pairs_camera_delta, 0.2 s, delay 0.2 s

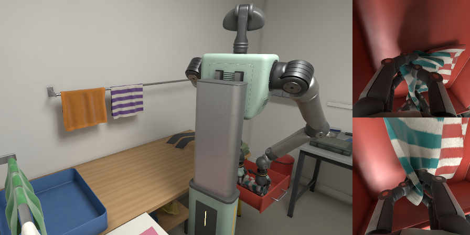R 545 472 1362, 15 87 46, 74 -41 53, 0, tips 0 -1 141, 23 6 145, 0 16 148, -23 0 142. L 440 445 1452, 19 90 40, 74 -40 54, 0, tips 0 -3 138, 23 5 141, 0 -17 150, -23 -4 145. Base. Camera 1550, 1 -95 -30

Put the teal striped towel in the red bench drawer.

R: position x=-3 y=+2 z=-5 rotation rx=-0.6 ry=-0.1 rz=+0.5 grip=+35 thumb thumb_x=+0 thumb_y=-30 thumb_z=+4 index index_x=+0 index_y=+20 index_z=+1 middle middle_x=+0 middle_y=+9 middle_z=-2 ring ring_x=+0 ring_y=+26 ring_z=+4 | L: position x=-2 y=+0 z=-2 rotation rx=-0.4 ry=-0.2 rz=+0.6 grip=+32 thumb thumb_x=+0 thumb_y=+36 thumb_z=+7 index index_x=+0 index_y=-35 index_z=+5 middle middle_x=+0 middle_y=-6 middle_z=-5 ring ring_x=+0 ring_y=-20 ring_z=+1
